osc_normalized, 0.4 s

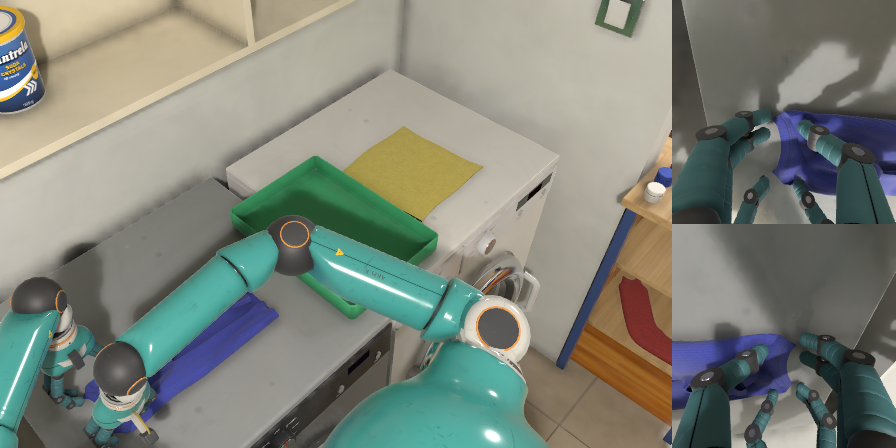R 476 209 24, 28 9 -95, -3 100 8, 34, tips 0 -26 145, 12 25 147, -12 25 147. L 580 213 25, -2 1 -100, 2 -100 -1, 29, tips 0 24 146, 12 -22 147, -12 -23 147. Base. Camera -121 309 1003, 48 -49 -72, -72 -69 -1

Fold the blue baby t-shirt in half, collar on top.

[0.012, 0.002, -0.035, 0.000, 0.000, 0.000, 0.46, 0.000, 0.000, 0.000, 0.000, 0.000, 0.000, 0.000, 0.000, 0.000, -0.001, 0.000, -0.029, 0.000, 0.000, 0.000, 0.54, 0.000, 0.000, 0.000, 0.000, 0.000, 0.000, 0.000, 0.000, 0.000, 0.000, 0.000, 0.000]
